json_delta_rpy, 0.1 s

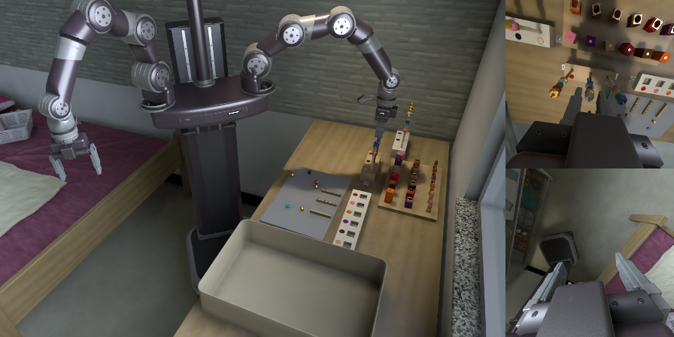R 309 -445 301, 0 0 -100, 0 -100 0, 94. L 230 632 189, 0 0 -100, 77 -64 0, 29. Base. Camera 1321 -139 951, -79 18 -59, 26 97 -4

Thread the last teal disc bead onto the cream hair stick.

{"left": {"position": {"x": -5.1, "y": -6.1, "z": 1.9}}}
